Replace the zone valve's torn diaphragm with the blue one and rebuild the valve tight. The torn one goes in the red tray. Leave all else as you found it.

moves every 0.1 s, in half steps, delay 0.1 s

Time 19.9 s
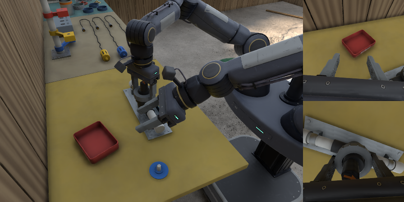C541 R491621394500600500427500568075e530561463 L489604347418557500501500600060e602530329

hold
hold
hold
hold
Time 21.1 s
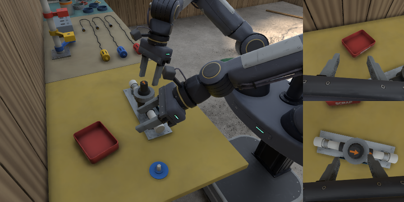C541 R495603395470593478439498579060e543548477 L489604347418557500501500600060e602530329

R514484502465526551500e596432518
R512492502471522547500e586434486
R512504504479516536500
R510510502485510524500
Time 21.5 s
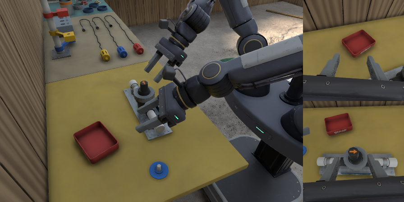C541 R498601396434567467454499589060e564533483 L489604347418557500500500600060e602530329

R504508500
R502500500498502504500
hold
hold
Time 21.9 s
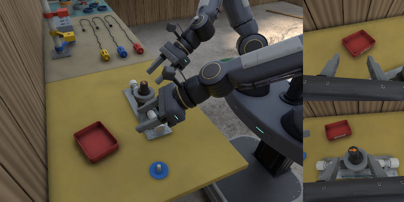C541 R498602396427560466458500591060e566531481 L489604347418557500501500600060e602530329

R488508494500500500488
R476518489
R470526485
R468526483
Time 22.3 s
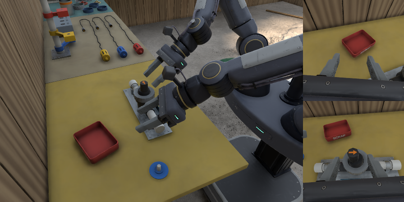C541 R495605395427560466458500591059e562534481 L489604347418557500501500600060e602530329

R470524485
R476518487
R486510492
hold
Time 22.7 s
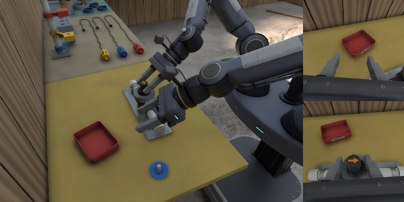C541 R488610392427560466458500591048e552540479 L489604347418557500501500600060e602530329

hold
R502498500500500500470
R502498500
hold
hold
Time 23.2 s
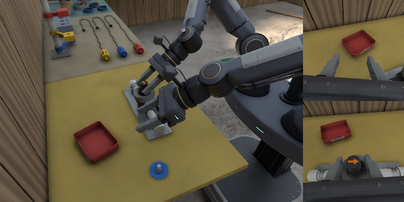C541 R488610391427560466458500591044e551540479 L489604347418557500501500600060e602530329

hold
hold
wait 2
R502488500
R502480500
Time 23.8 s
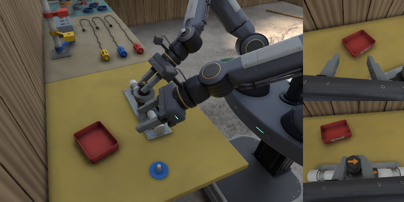C541 R488610392428560466458500591027e551540479 L489604347418557500501500600060e602530329

hold
R504494500
hold
hold
R502486500
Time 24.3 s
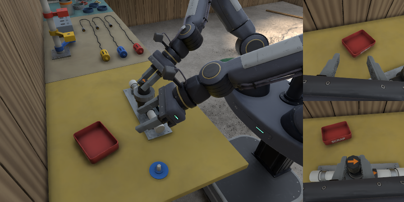C541 R488608392428560466458500591027e553539479 L489604347418557500501500600060e602530329

R502474500
R502466500
R500462504
R492466522500504500500
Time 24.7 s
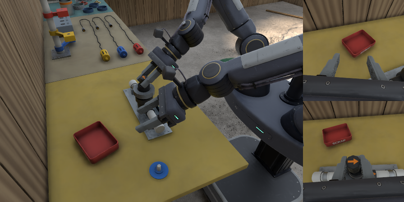C541 R488604392428560466458500591027e556537479 L489604347418557500501500600060e602530329

R483476544500508500500 L504498504500500500490
R471484569500512502500e533490523 L508498520500502500500
R464488587500514502500 L513498544500506502500
R460492597500516500500 L522500572500512502500
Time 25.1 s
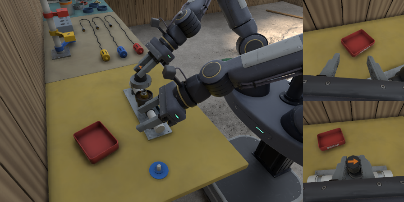C541 R484598401426560470463500593027e563533482 L490604349418557501501500600060e602530329

R460494597500516500500 L528502595500516500500
R464496589500516500500 L530504607500518500500
R468498579500514500500 L530506611500518502500
R475498561500510502500 L528508609500518502500
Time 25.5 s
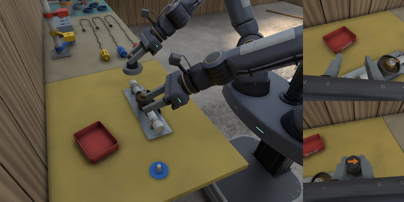C541 R475598421423560479474500596027e571531485 L495605368418557510512500599050e602529333

R485500540500508502500e502504510 L524508600500518502500
R494498520 L516508578500514500500
R500498506 L505508550502508500500
L501504524
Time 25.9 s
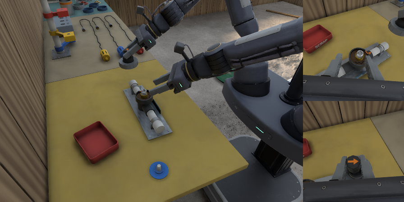C541 R471598431421560483480500598027e572531487 L499607389420556520524501597050e598530337

hold
hold
L504498500
hold
hold
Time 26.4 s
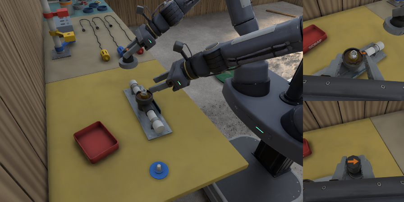C541 R471598431421560483480500598027e572531487 L499608392420556521526500597050e596531338

L486506502500500500484
L470516507
L466526511
L468530509
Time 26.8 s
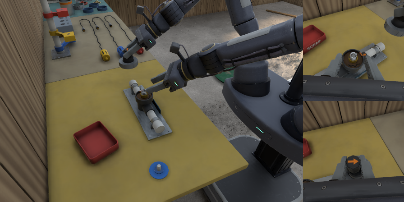C541 R471598431421560483480500598027e572531487 L496610393420556521526500597050e593533339

L476532507
L488530504
L496518502
hold
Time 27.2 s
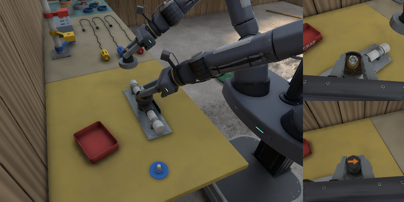C541 R471598431421560483479500598027e572531487 L490617395420556521526500597034e585539340

hold
L504498498500500500483
hold
hold
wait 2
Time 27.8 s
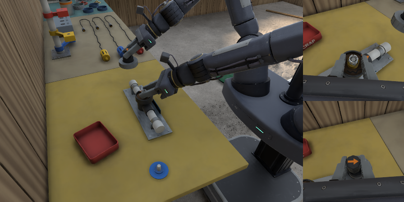C541 R471598431421560483479500598027e572531487 L490618395420556521526500597034e585540340

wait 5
L502498498
hold
hold
L502490498
L504482498
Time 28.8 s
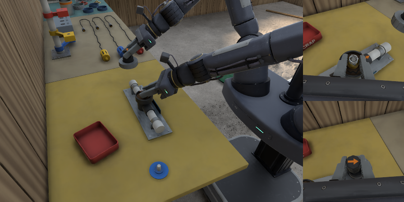C541 R471598431421560483479500598027e572531487 L490618395420556521526500597025e585540340

L504472500
L506466498
L526472493
L550488485
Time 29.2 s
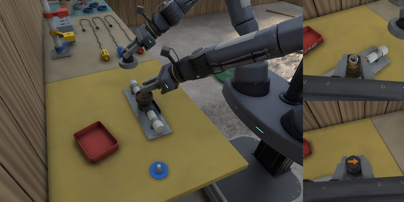C541 R471598431421560483479500598027e572531487 L491612395420556521526500597025e588536341

L574516478500498500500
L587544474
L587564474500498500500
L580572478
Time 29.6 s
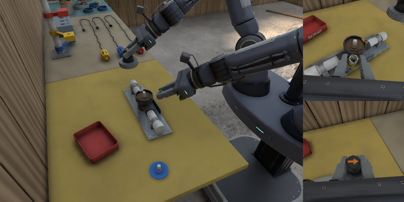C541 R471598431421560483479500598027e572531487 L507618390420556520525500597025e594534333

L556568487
L532556493
L514540496
L506526498
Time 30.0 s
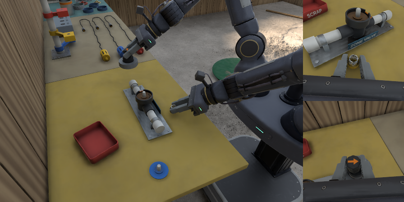C541 R471598431421560483480500598027e572531487 L517631387420556520524500597025e588542326

L502514498
L502508500500500500515
L502504500
hold
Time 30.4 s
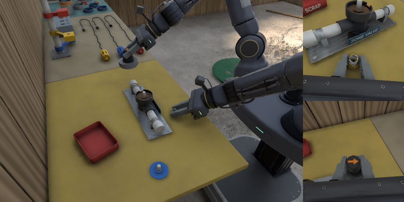C541 R471598431421560483479500598027e572531487 L517635387420556520524500597025e585545325

hold
hold
hold
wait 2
L494478502
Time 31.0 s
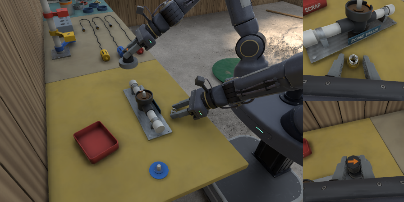C541 R471598431421560483479500598027e572531487 L517635387420556520524500597040e585545325

L480456504500500502490
L458438513
L436428517500502500500
L420426524
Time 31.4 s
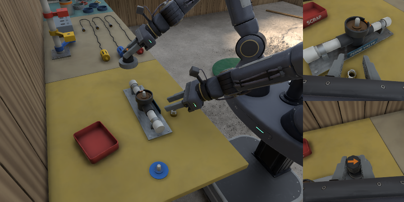C541 R471598431421559484480500598027e572531487 L510625389419556520524500597034e589540328

L415434526500502500500
L426460522
L444486515
L468508509
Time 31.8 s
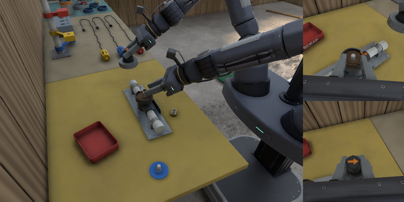C541 R471598431421560483480500598027e572531487 L493614394420556521526500597030e589536339

L488518504
L498514498
L500510498500500500476
L500504500
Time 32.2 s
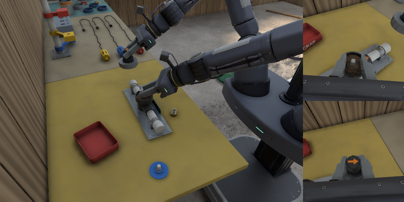C541 R471598431421560483479500598027e572531487 L489617395420556521525500597030e585539340

hold
hold
hold
hold
hold
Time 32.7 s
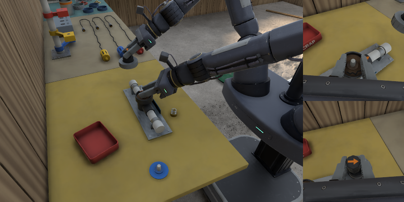C541 R471598431421560483479500598027e572531487 L489617395420556521525500597030e585539341

hold
hold
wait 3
L504494500
L504488500
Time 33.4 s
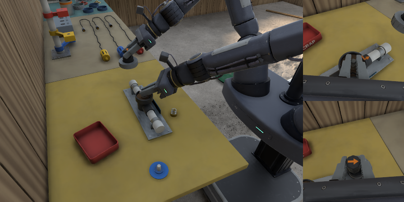C541 R471598431421560483479500598027e572531487 L489617395420556521525500597010e585539341

L502480498
L500474496
L488472482500498502500
L471476465500494502500e504492510
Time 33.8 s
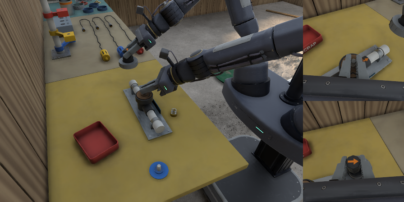C541 R471598431421560483479500598027e572531487 L489614395420556521526500597010e587537342

L451490445500490500500
L436500427500486500500
L428510418500484500500
L424516414500484502500
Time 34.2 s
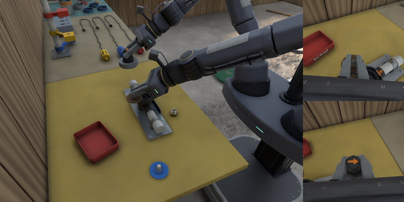C541 R471598431421560483479500598027e572531487 L479612384419556515519500598010e586538343

L426520416500484502500
L428522416500484500500
L430524419500484500500
L438526429500486502500
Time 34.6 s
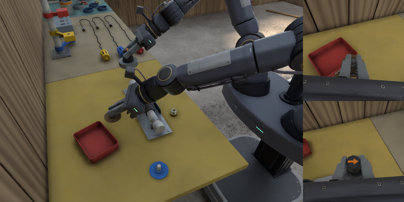C541 R471598431421560483479500598027e572531487 L462616366418556505507500600010e577548339

L457522449500490502500
L473518467500494500500
L488510482500496500500
hold
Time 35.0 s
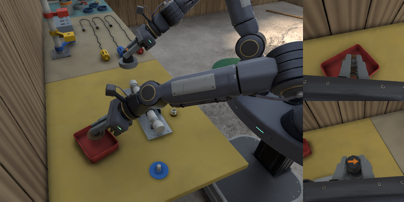C541 R471598431421560483479500598027e572530487 L451622354417556499499500600010e570559335

hold
hold
L504510500
L502522500
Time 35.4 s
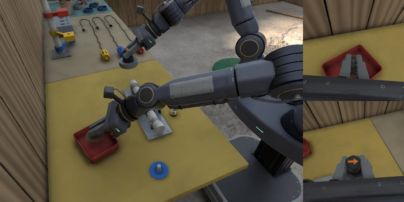C541 R471598431421560483479500598027e572530487 L451622353417556498498500600010e570560336

L502530500
L502530500
L504526500
L504522500500500500520
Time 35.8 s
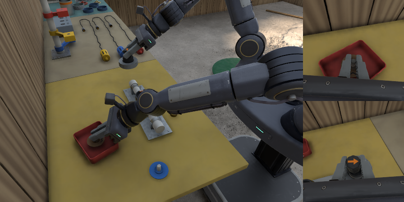C541 R471598431421560483479500598027e572531487 L451629353417556498498500600010e568562337

L504512500
hold
hold
hold
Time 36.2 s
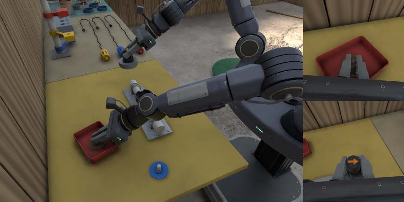C541 R471598431421560483479500598027e572530487 L451632353417556498498500600013e568563339

hold
hold
hold
L502492498
L502482498
